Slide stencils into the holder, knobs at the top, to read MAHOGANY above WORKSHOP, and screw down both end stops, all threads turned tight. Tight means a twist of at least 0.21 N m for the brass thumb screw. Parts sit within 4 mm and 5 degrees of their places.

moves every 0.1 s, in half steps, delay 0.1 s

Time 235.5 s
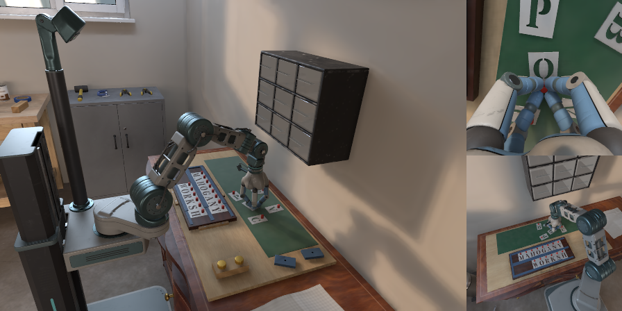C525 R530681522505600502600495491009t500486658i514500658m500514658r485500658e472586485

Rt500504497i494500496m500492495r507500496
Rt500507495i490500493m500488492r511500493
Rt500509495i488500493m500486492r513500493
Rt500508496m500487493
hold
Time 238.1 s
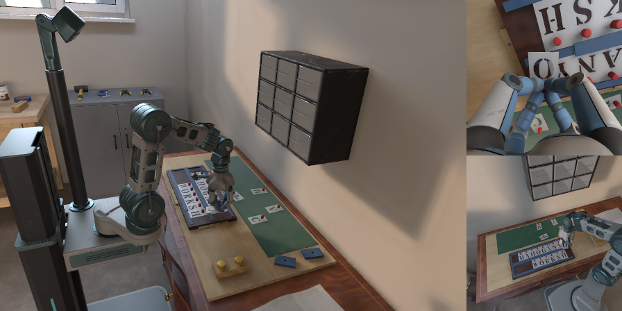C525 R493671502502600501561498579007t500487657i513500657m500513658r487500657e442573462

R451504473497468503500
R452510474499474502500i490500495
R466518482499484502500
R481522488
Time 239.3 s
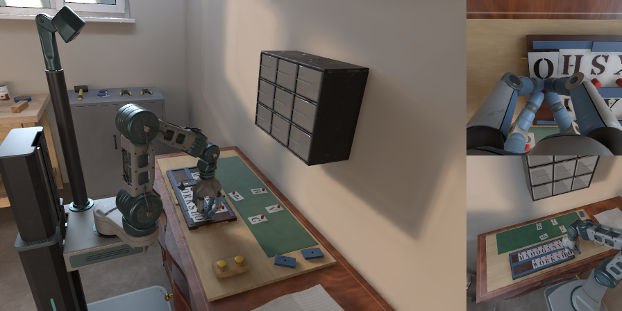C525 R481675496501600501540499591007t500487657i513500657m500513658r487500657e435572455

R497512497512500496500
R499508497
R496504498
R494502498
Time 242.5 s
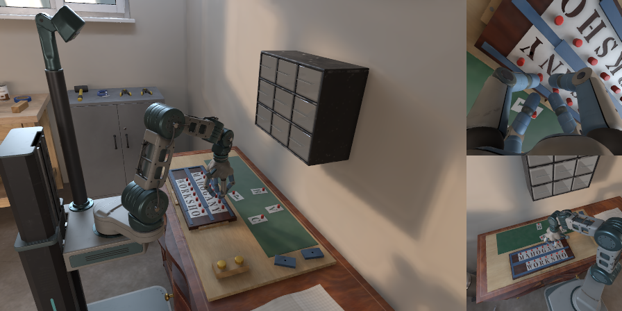C525 R493671527498600504458495590026t500477657i522500657m500523658r478500657e450575474

R547500565498408495500
R548500563498412495500
R546506562498424495500
R541512558497440497500
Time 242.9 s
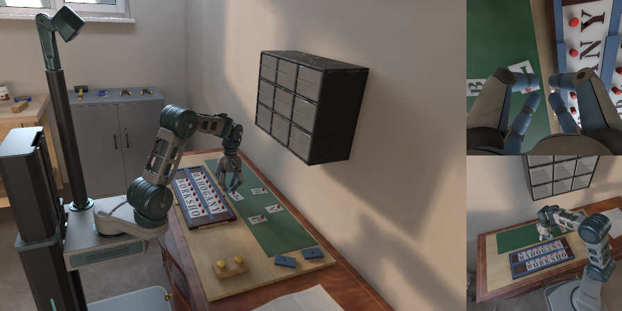C525 R503671540499600501411498546026t500477657i522500657m500523658r478500657e459580487

R530520538499462497500
R516524519501482498500
R504518506501494498500
hold
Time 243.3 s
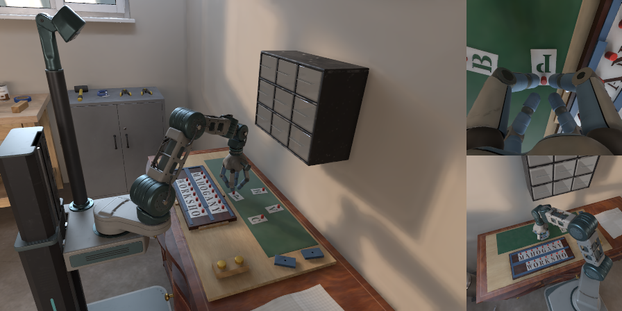C525 R508675547500600500403500524026t500477657i522500657m500523658r478500657e465585496

hold
hold
R501516498
R500532500
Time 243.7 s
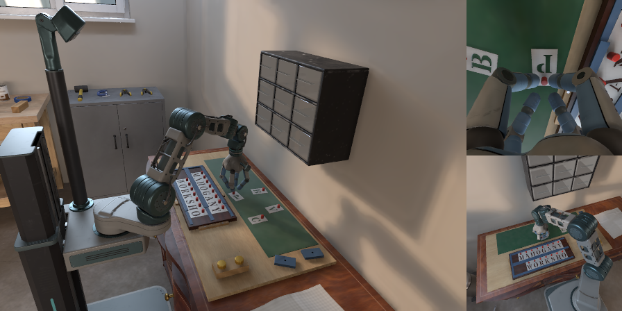C525 R508676548500600500403500524026t500477657i522500657m500523658r478500657e465585496

R500532500
R500518500
R500508500
hold
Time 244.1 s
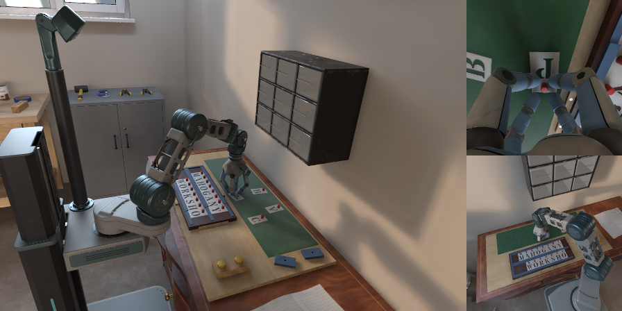C525 R508681547500600500403500524026t500477657i522500657m500523658r478500657e466586497

hold
Rt500504500i496500500m500495500r504500500
hold
Rt500504500m500495500r504500500
Rt500504500i496500500m500495500r504500500
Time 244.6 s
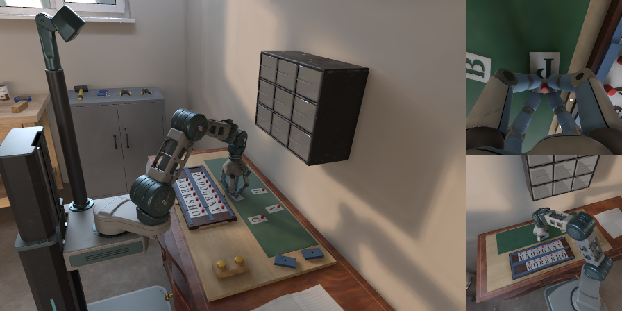C525 R508681548500600500403500524020t500480657i520500657m500520658r480500657e466586497

Rt500504500i496500500m500495500r504500500
Rt500505500m500495500r504500500
Rt500505500i496500500m500495500r504500500
Rt500505500i496500500m500494499r504500500
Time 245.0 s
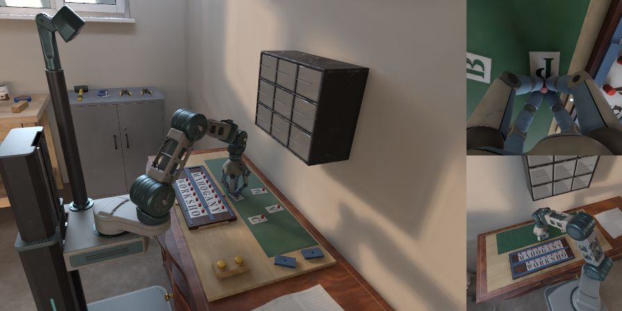C525 R508681548500600500403500524011t500485657i516500657m500514658r484500657e466586497

Rt500499499i496500500m500500499r504500500
Rt500503499i498500499m500495498r502500499
Rt500506497i494500496m500491495r506500496
Rt500509496i489500494m500486493r511500494
Ri489500494m500486493r511500494
Rt500508496
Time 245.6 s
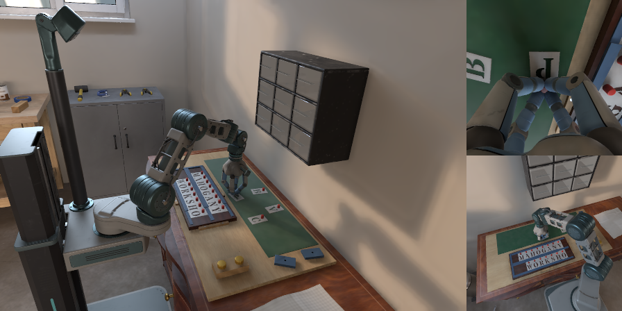C525 R508681548500600500403500524007t500487657i513500657m500513658r487500657e466586497

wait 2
R500482500
R498464495500502500500
R491454481500508500500
R483454467500516500500
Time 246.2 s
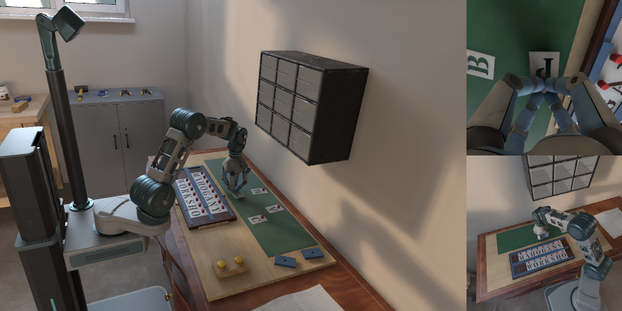C525 R508676547500600500403500525007t500487657i513500657m500513658r487500657e465585496

R478468459500526500500
R478484454500534500500
R477496456499538502500
R480498459499540502500
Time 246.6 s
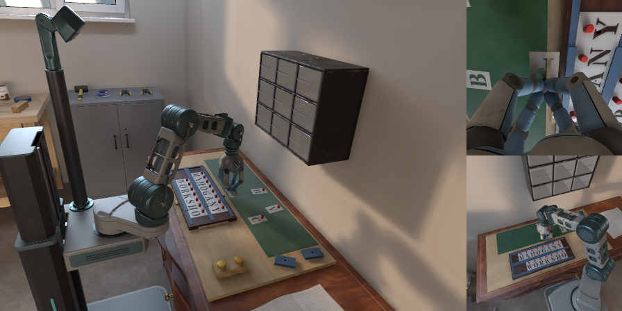C525 R504671538501600500410501544007t500487657i513500657m500513658r487500657e459580488

R481500462499540502500
R482500465500538500500
R481500466500538500500
R483500467499538502500
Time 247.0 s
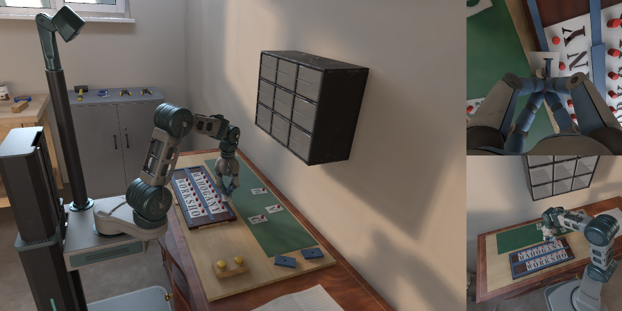C525 R499671530501600500426500568007t500487657i513500657m500513658r487500657e455577482

R483500467499538502500
R485500468500538500500e484498472
R485498468500538500500
R483500467499538502500
